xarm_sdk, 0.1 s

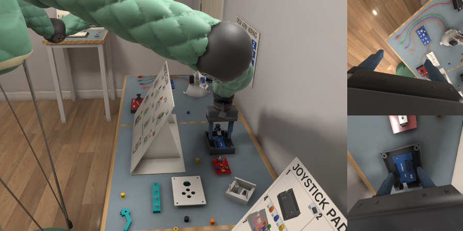R 672 -470 849, 0 0 -100, -76 64 0, 62. L 906 235 1119, 2 1 -100, 0 -100 -1, 110. Base. Camera -167 -1056 1503, 61 62 -49, 71 -70 0
right.set_servo_cartesian([672.3, -469.6, 848.9, 180.0, 0.1, -130.1])
right.set_gripper_position(483)
left.set_servo_cartesian([906.4, 235.3, 1118.7, -179.7, -0.9, -0.1])
left.set_gripper_position(850)
base.move(0.0, 0.0, 0.0)

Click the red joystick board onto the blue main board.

right.set_servo_cartesian([658.2, -481.8, 881.0, 179.9, 0.1, -130.1])
left.set_servo_cartesian([906.3, 235.4, 1118.8, -179.7, -0.9, -0.1])
